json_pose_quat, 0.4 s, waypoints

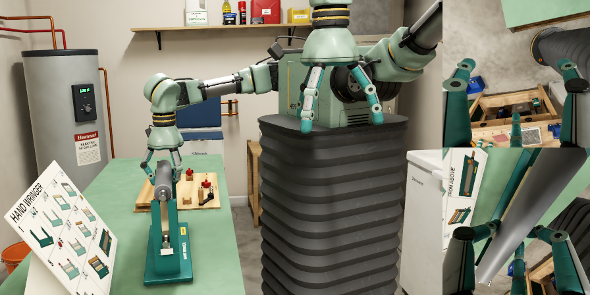R 497 -44 214, 0 0 -100, -97 26 0, 37, tips 0 -36 147, 14 16 142, -15 16 142. L 318 412 426, 0 0 -100, 0 -100 0, 142, tips 0 82 147, 71 -41 147, -71 -41 147. Base. Camera 747 994 539, -36 -91 -22, -93 37 -3
{"right": {"position": [0.497, -0.044, 0.214], "rotation": [0.000, -0.609, 0.793, -0.001], "gripper": 0.037, "thumb": [0.000, -0.036, 0.147], "index": [0.014, 0.016, 0.142], "middle": [-0.015, 0.016, 0.142]}, "left": {"position": [0.318, 0.412, 0.426], "rotation": [0.001, 1.000, 0.001, -0.001], "gripper": 0.142, "thumb": [0.000, 0.082, 0.147], "index": [0.071, -0.041, 0.147], "middle": [-0.071, -0.041, 0.147]}, "base": [0.000, 0.000, 0.000]}

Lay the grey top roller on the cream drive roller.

{"right": {"position": [0.497, -0.043, 0.198], "rotation": [0.002, -0.609, 0.793, -0.002], "gripper": 0.022, "thumb": [0.000, -0.012, 0.138], "index": [0.004, 0.002, 0.135], "middle": [-0.004, 0.002, 0.135]}, "left": {"position": [0.317, 0.413, 0.426], "rotation": [0.001, 1.000, 0.001, 0.000]}}
